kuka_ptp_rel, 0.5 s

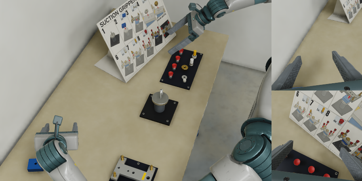R joints 82 81 -86 133 -116 51 35, 563 -342 984, 61 29 -74, 42 -91 -1, 128. L joints 43 44 -11 96 -94 84 -34, 698 312 1040, 45 -67 -59, -85 -53 -5, 84. Torso joints 684. Base. Camera 135 859 2062, 30 -60 -75, -89 -46 1

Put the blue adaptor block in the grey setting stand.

R: PTP_REL {A1 -0.06, A2 0.04, A3 -0.03, A4 0.05, A5 -0.11, A6 -0.06, A7 0.05}
L: PTP_REL {A1 9.21, A2 -1.18, A3 -4.97, A4 -25.61, A5 -1.66, A6 6.59, A7 -18.34}
